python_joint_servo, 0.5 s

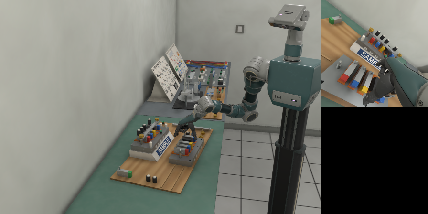R joints -28 14 35 133 -1 -89 47, 262 -443 109, -1 -1 -100, 37 -93 1, 72, tips 15 -11 123, 16 106 124, 5 46 84, -10 40 66, -22 39 59. Torso joints 842. Base. Camera 1581 572 959, -69 -62 -38, -67 74 -1
arm.servo_j([-0.486, 0.248, 0.604, 2.315, -0.014, -1.550, 0.827])
arm.gripper.move(0.072)
arm.move_thumb(0.015, -0.011, 0.123)
arm.move_index(0.016, 0.106, 0.124)
arm.move_middle(0.005, 0.046, 0.084)
arm.move_ring(-0.010, 0.040, 0.066)
arm.move_little(-0.022, 0.039, 0.059)
torso.move(0.842)
base.move(0.000, 0.000, 0.000)

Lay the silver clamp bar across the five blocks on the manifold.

arm.servo_j([-0.485, 0.262, 0.617, 2.335, 0.007, -1.577, 0.823])
arm.gripper.move(0.058)
arm.move_thumb(0.015, 0.000, 0.124)
arm.move_index(0.015, 0.097, 0.125)
arm.move_middle(0.007, 0.043, 0.075)
arm.move_ring(-0.010, 0.041, 0.066)
arm.move_little(-0.021, 0.039, 0.059)
